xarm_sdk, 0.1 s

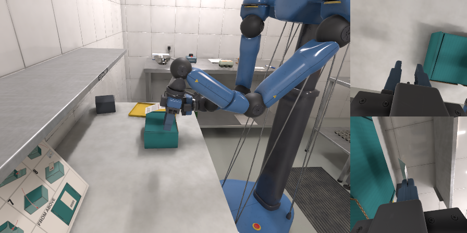R 566 -147 1000, 96 -26 -3, 3 -1 100, 0. L 636 67 1011, 19 -6 -98, -27 -96 0, 30. Base. Camera 872 739 1387, -33 -84 -43, -93 36 3
right.set_servo_cartesian([566.1, -146.8, 999.6, 91.6, 0.1, 74.7])
right.set_gripper_position(2)
left.set_servo_cartesian([636.3, 66.7, 1010.9, 179.8, -11.4, -15.5])
left.set_gripper_position(271)
base.move(0.0, 0.0, 0.0)

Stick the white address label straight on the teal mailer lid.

right.set_servo_cartesian([558.7, -130.5, 975.0, 90.2, -0.3, 74.2])
left.set_servo_cartesian([636.4, 66.6, 1010.8, 179.8, -11.4, -15.5])
base.move(0.1, 0.1, 0.0)
